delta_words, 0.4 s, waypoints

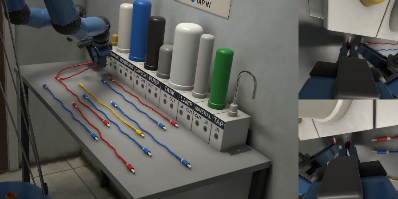R -157 629 1899, 2 89 47, 48 40 -78, 13. L -187 630 1948, 42 88 -20, 47 -40 -78, 12. Base. Camera 684, 3 38 92, 100 -9 0

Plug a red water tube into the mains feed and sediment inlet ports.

R right 7 away 5 close 13 L right 8 down 1 away 6 tipnear 1 close 12 B500500500
